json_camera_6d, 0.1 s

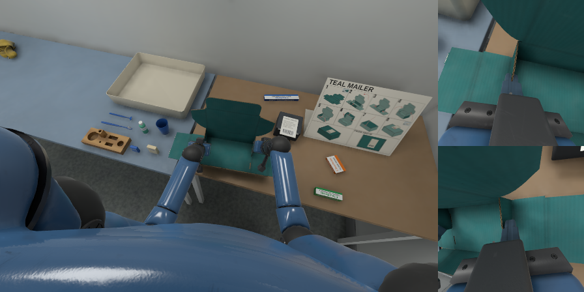R 177 18 923, -19 8 98, 97 19 17, 0. L -75 -9 952, 11 -19 97, 99 15 -8, 2. Base. Camera 1671, 0 -49 -87
{"right": {"position": [0.177, 0.018, 0.923], "rotation": [0.176, -0.978, 0.112, 0.966, 0.194, 0.171], "gripper": 0.000}, "left": {"position": [-0.075, -0.009, 0.952], "rotation": [0.125, -0.970, -0.208, 0.986, 0.145, -0.084], "gripper": 0.002}, "base": [0.000, 0.000, 0.000]}

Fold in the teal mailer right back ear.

{"right": {"position": [0.146, 0.008, 0.930], "rotation": [0.175, -0.978, 0.115, 0.978, 0.186, 0.093], "gripper": 0.000}, "left": {"position": [-0.075, -0.005, 0.960], "rotation": [0.127, -0.973, -0.190, 0.986, 0.146, -0.086], "gripper": 0.000}, "base": [0.000, 0.000, 0.000]}
